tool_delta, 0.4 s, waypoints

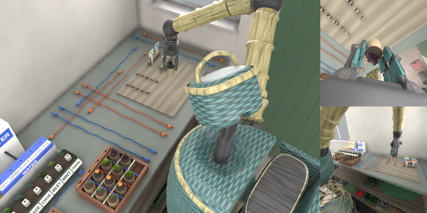R 63 1068 1253, 1 100 -7, 100 -1 5, 45. Base. Camera 2060, 0 75 67, 100 -1 0

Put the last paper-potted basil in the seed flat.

R359450509498500465498 B500500500
